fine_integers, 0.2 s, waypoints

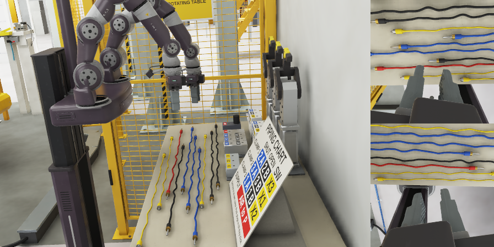R 358 -126 293, -2 -2 -100, 22 -98 2, 25. L 422 174 234, 1 3 -100, -23 -97 -3, 25. Base. Camera 521 -1586 702, -8 95 -31, 99 6 -8
35833,-12556,29298,31032,3447,-301,2492,42235,17376,23402,-30902,3661,-26,2492,0,0,0

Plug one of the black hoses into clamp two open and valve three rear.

37241,-14330,26826,30839,5618,646,2492,42902,18536,21619,-30528,5923,-1025,2492,-9,14,2
